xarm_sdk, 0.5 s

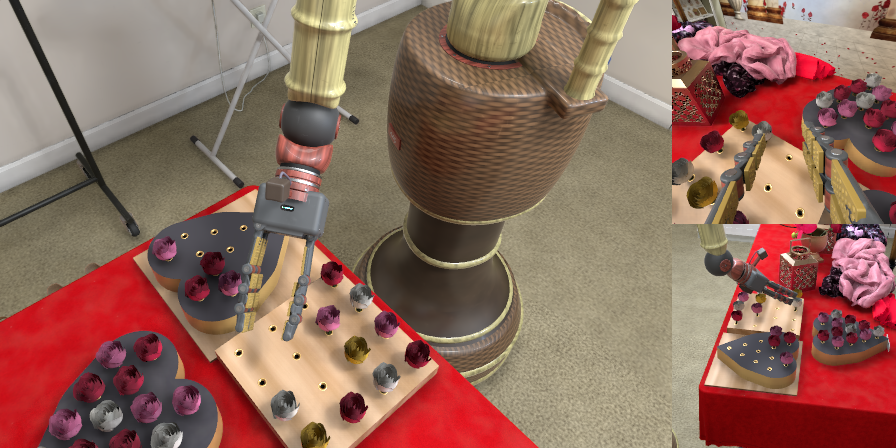R 541 391 140, 42 71 -57, 86 -51 0, 47. Camera 561 750 747, -19 -62 -76, -96 29 0
arm.set_servo_cartesian([541.2, 390.8, 140.0, 179.5, -55.5, 59.8])
arm.set_gripper_position(300)

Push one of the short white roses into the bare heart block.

arm.set_servo_cartesian([531.1, 456.8, 109.4, 180.1, -55.9, 59.8])
